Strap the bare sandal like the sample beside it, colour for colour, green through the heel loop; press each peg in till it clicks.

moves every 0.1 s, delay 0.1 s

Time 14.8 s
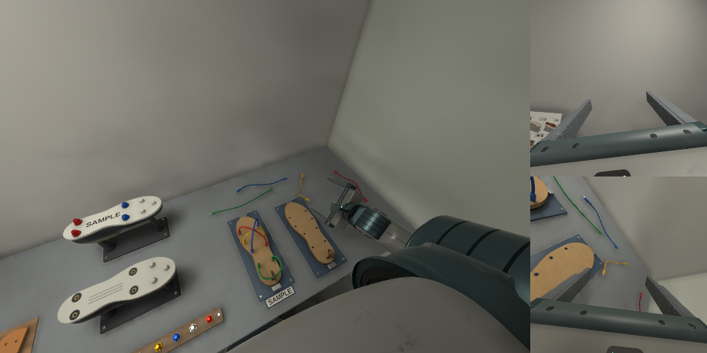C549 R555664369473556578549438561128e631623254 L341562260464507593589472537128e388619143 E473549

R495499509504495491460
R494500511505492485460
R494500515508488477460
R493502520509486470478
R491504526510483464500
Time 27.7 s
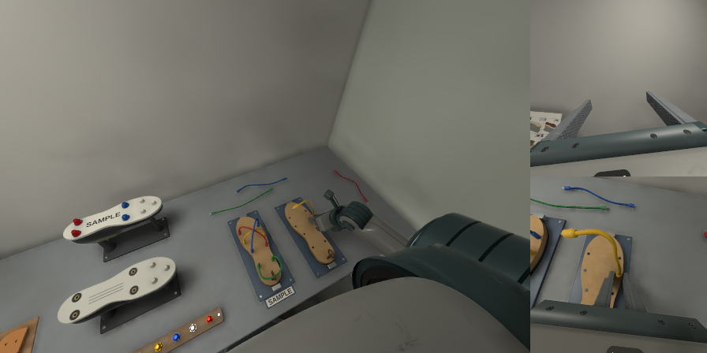C549 R549687354477586546590500543021e622632260 L341562260464507593589472537128e388619143 E473549

R504490491
R504487490500500501500
R500482490498501505500
R495478491496504512504
R487473493491509523500
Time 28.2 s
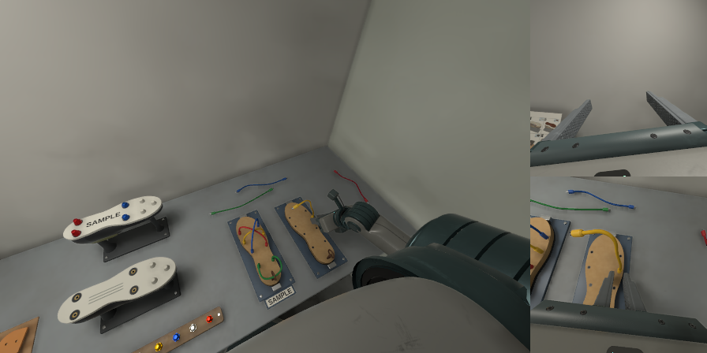C549 R550681351474585545591505542025e625629258 L341562260464507593589472537128e388619143 E473549

R482470494486513532500
R478466494481516537500
R476464494479518538500
R475463494476520537500
R475465495475521535500
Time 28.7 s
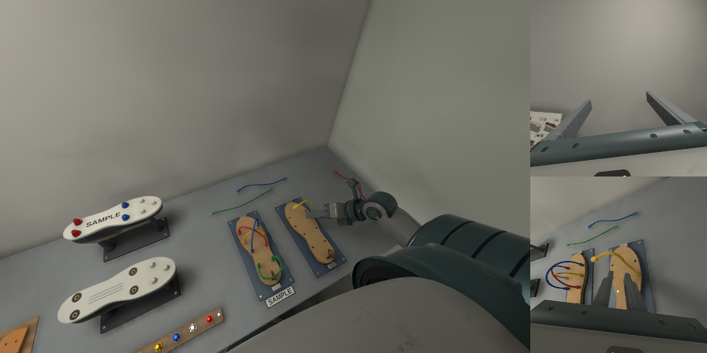C549 R542669348446576536584551518025e626628256 L341562260464507593589472537128e388619143 E473549

R477470497474521531500e482517494
R480478499475520527500e479519494
R484487503479517521500
R488495505484513516500
R492500505490508510500
